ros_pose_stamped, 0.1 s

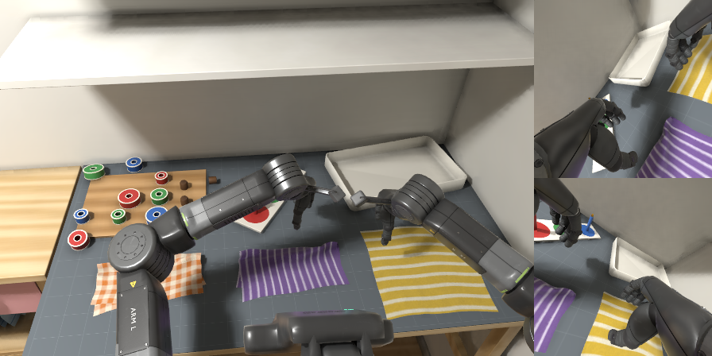R 664 -83 103, 0 0 -100, 99 15 0, 60, tips 15 9 125, 21 84 125, 4 84 125, -12 85 121, -27 84 111. L 664 105 103, 0 0 -100, -99 13 0, 60, tips 15 -10 124, 21 -84 125, 4 -84 126, -12 -85 121, -27 -86 109. Base. Camera -52 30 855, 73 16 -67, 22 -97 1
right_pose: {position: {x: 0.6642, y: -0.0827, z: 0.1026}, orientation: {x: 0.653, y: 0.757, z: 0.000, w: 0.001}}
right_gripper: {position: 0.0597}
right_thumb: {thumb_x: 0.0148, thumb_y: 0.0095, thumb_z: 0.1246}
right_index: {index_x: 0.0211, index_y: 0.0840, index_z: 0.1252}
right_middle: {middle_x: 0.0038, middle_y: 0.0844, middle_z: 0.1253}
right_ring: {ring_x: -0.0121, ring_y: 0.0849, ring_z: 0.1214}
right_little: {little_x: -0.0267, little_y: 0.0835, little_z: 0.1107}
left_pose: {position: {x: 0.6643, y: 0.1048, z: 0.1030}, orientation: {x: 0.660, y: -0.752, z: -0.001, w: 0.002}}
left_gripper: {position: 0.0596}
left_thumb: {thumb_x: 0.0149, thumb_y: -0.0096, thumb_z: 0.1242}
left_index: {index_x: 0.0212, index_y: -0.0843, index_z: 0.1252}
left_middle: {middle_x: 0.0040, middle_y: -0.0842, middle_z: 0.1255}
left_ring: {ring_x: -0.0125, ring_y: -0.0849, ring_z: 0.1214}
left_little: {little_x: -0.0275, little_y: -0.0865, little_z: 0.1091}
base: {forward: 0.0000, left: 0.0000, turn_left: 0.000}

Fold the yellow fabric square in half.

right_pose: {position: {x: 0.6645, y: -0.0834, z: 0.1025}, orientation: {x: 0.653, y: 0.757, z: 0.000, w: 0.001}}
right_gripper: {position: 0.0598}
right_thumb: {thumb_x: 0.0149, thumb_y: 0.0095, thumb_z: 0.1246}
right_index: {index_x: 0.0211, index_y: 0.0845, index_z: 0.1251}
right_middle: {middle_x: 0.0038, middle_y: 0.0838, middle_z: 0.1254}
right_little: {little_x: -0.0276, little_y: 0.0876, little_z: 0.1094}
left_pose: {position: {x: 0.6640, y: 0.1045, z: 0.1036}, orientation: {x: 0.660, y: -0.752, z: -0.001, w: 0.001}}
left_gripper: {position: 0.0595}
left_thumb: {thumb_x: 0.0147, thumb_y: -0.0098, thumb_z: 0.1242}
left_index: {index_x: 0.0212, index_y: -0.0843, index_z: 0.1249}
left_middle: {middle_x: 0.0041, middle_y: -0.0835, middle_z: 0.1251}
left_little: {little_x: -0.0274, little_y: -0.0866, little_z: 0.1090}
base: {forward: 0.0100, left: 0.0142, turn_left: -0.050}
